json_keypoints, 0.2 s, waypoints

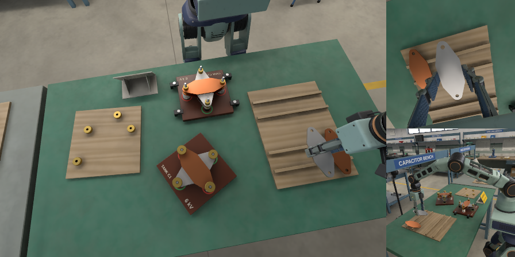R 655 162 89, 1 0 -100, -1 -100 0, 57. Base. Camera 696 -217 602, -33 3 -94, 17 98 -3
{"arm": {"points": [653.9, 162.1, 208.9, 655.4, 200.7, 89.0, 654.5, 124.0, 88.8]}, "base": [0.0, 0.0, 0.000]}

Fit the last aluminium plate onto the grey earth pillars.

{"arm": {"points": [597.5, 103.9, 258.7, 598.5, 137.8, 138.7, 597.1, 70.2, 138.7]}, "base": [0.0, 0.4, 0.001]}
